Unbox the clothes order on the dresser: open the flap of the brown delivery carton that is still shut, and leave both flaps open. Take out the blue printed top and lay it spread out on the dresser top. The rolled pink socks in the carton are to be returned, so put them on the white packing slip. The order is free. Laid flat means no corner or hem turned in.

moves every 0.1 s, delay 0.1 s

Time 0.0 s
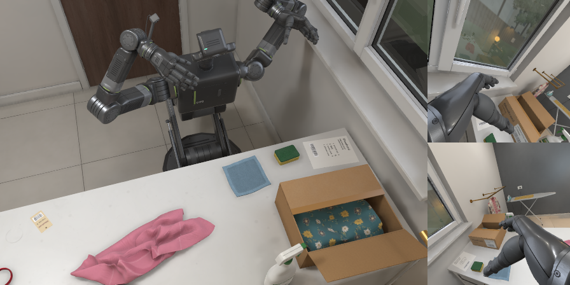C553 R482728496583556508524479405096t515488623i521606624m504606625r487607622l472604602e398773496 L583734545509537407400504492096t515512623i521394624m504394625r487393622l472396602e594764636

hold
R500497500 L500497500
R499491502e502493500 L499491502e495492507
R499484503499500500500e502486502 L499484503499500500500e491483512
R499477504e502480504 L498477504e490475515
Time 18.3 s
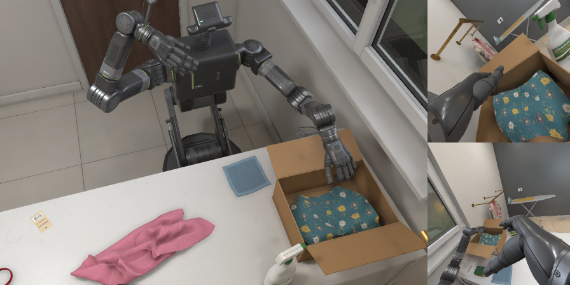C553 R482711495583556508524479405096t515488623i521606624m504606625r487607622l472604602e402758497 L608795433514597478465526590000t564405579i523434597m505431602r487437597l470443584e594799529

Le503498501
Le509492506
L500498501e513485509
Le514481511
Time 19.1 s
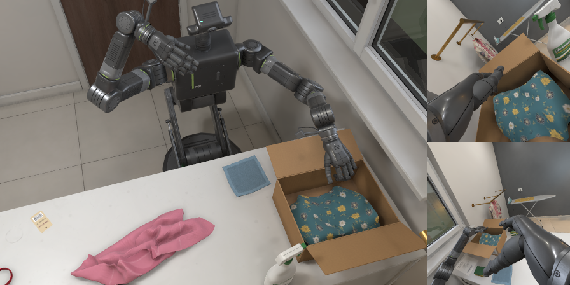C553 R482711495583556508524479405096t515488623i521606624m504606625r487607622l472604602e402758497 L608795432515596478465526590000t564405579i523434597m505431602r487437597l470443584e601791535

Le507479509
Le506477510
Le504477509
Le502478507
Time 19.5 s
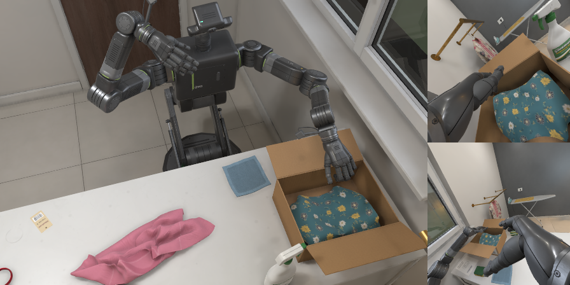C553 R482711495583556508524479405096t515488623i521606624m504606625r487607622l472604602e402758497 L608795432514596478465526590000t564405579i523434597m505431602r487437597l470443584e604782539

Le500477506
Le499477506
Re499501500 Le498478505
L500499501e496478505
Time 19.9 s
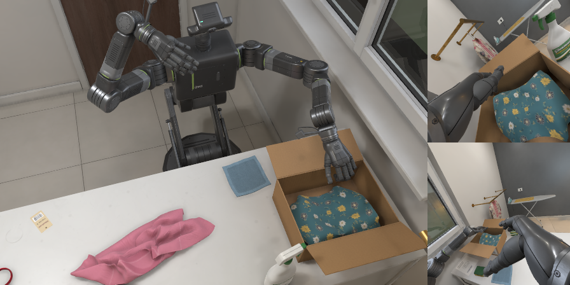C553 R482711495583556508524479405096t515488623i521606624m504606625r487607622l472604602e402758497 L608795432514596478465526590000t564405579i523434597m505431602r487437597l470443584e605772542

Le494476504
Le493477504
Le492479503
Le491480502
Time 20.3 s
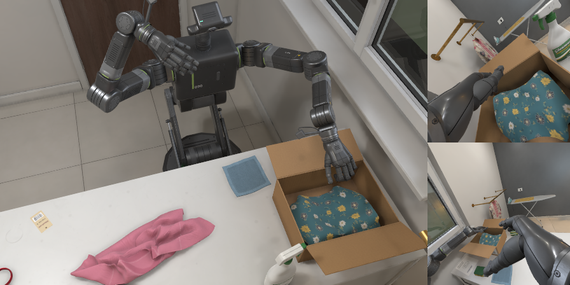C553 R482711495583556508524479405096t515488623i521606624m504606625r487607622l472604602e401758497 L608795432514596478465526590000t564405579i523434597m505431602r487437597l470443584e603763543

Le489479501
Le489481501
hold
hold
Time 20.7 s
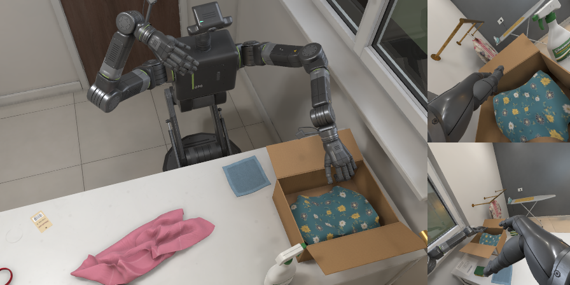C553 R482711495583556508524479405096t515488623i521606624m504606625r487607622l472604602e402758497 L608795432514596478465526590000t564405579i523434597m505431602r487437597l470443584e599755544

hold
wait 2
Lt501500501i500500501
Lt509512509i499497511m500498504r500501500
Lt511542527i500484524m501490513r501506495l501503498
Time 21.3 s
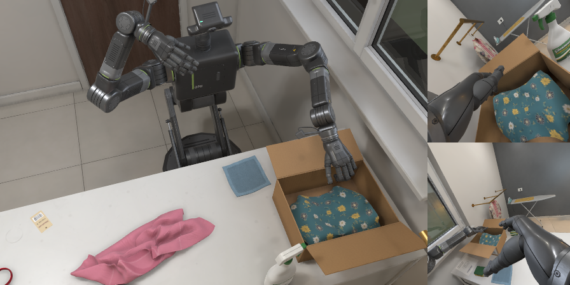C553 R482711495583556508524479405096t515488623i521606624m504606625r487607622l472604602e402758497 L608795432514596478465526590000t565405580i523433598m505431602r487437597l470443584e599754544

Lt490571540i501468524m501475519r501517485l503509493
Lt450588534i501469513m501468517r502519478l507515483
Lt444566517m501477508r502514479l507514481
Lt463537501i500495500m501487502l507507487
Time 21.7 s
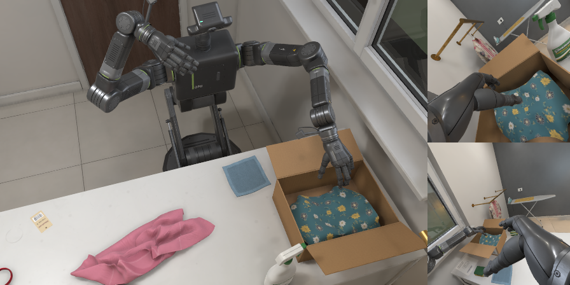C553 R482711495583556508524479405096t515488623i521606624m504606625r487607622l472604602e402758497 L608795432514596478465526590073t544488626i523399625m506401624r489455578l473457571e599754544

Lt488515497i500497500r501501494l504501494
Lt493506498r500502495l502501496
hold
Lr500501498
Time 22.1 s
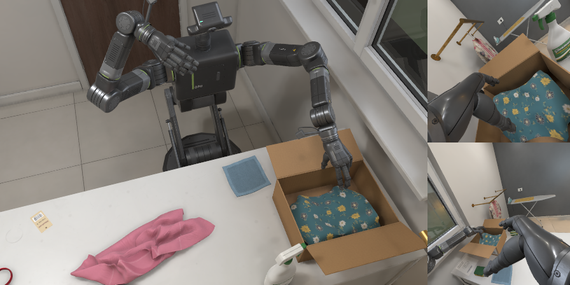C553 R482711495583556508524479405096t515488623i521606624m504606625r487607622l472604602e402758497 L608795432514596478465526590096t519512623i523396625m506394625r490459568l478460561e599754544

L500500501t499498501i500502501m500503501
L500509499503500500500t500496501i500501500e500510493
L501520495506500501500t500485504i500507502m500509501r500500498l500499498e498519486
L502534491509500502500t499493501i501502500m500504500r500500501l500499500
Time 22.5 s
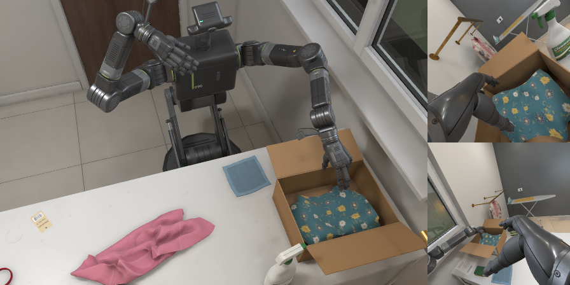C553 R482711495583556508524479405096t515488623i521606624m504606625r487607622l472604602e402758497 L608796432514597479465525590096t516510624i523398626m506396626r490460566l479461560e599755544

L503542488510499502500t500493500i501506500m500507500r500500501l500500501
L502546488511499502500t500494499i500508499m500510500r500500501
L501545491510499502500i500509499m500511499
L501542494507500501500t500495499i500502500m500504500
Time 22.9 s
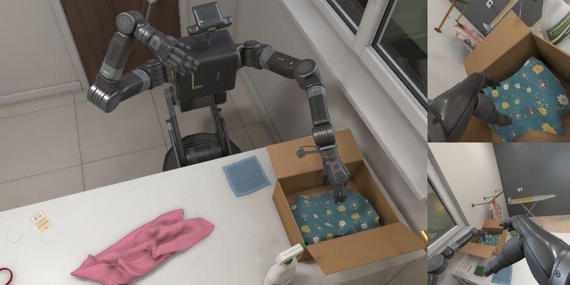C553 R482711495583556508523479405096t515488623i521606624m504606625r487607622l472604602e402758497 L609815428511599495464509593074t515498625i524408626m506408626r490460566l478461560e594766533

L501541497505500501500t500498500i500503500m500503500
L501537499504499501500t500497500i500503500
L500535499504499500500t500491500i500506500m500506499r500500498l501500499
L500530500503500500500t500501500i500500499m500501500r500500499l501500500e489517490
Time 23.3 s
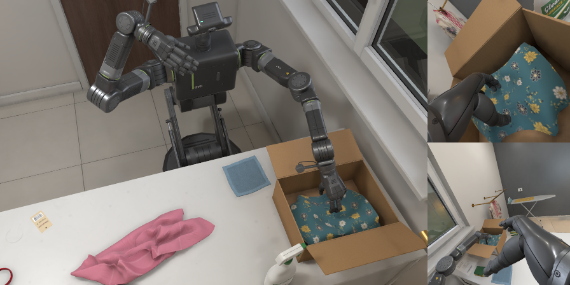C553 R482711495583556508524479405096t515488623i521606624m504606625r487607622l472604602e402758497 L609831426510600503463501593066t515494625i524413626m506413625r490460566l478461560e589777527

L500525500502500500500t500497500i500502500m500502500
L501520501t500503499i500499500m500498500r500500501
L500518501501500501500
L500511502
